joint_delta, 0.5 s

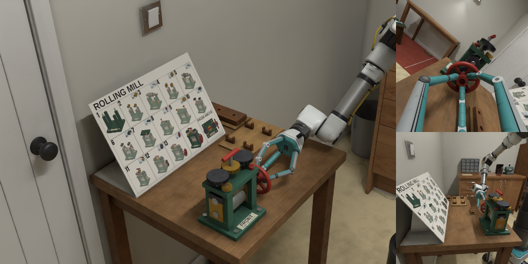R joints 15 54 -74 89 9 39 102, 432 -75 62, 36 92 -13, 93 -33 17, 22, tips 0 -15 199, 15 10 199, -16 10 199. Torso joints 531. Base. Camera 198 1083 972, 28 -79 -54, -95 -30 -6

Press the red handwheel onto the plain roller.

R505491499501499489502501t500526490i468479484m536480482 B500500500
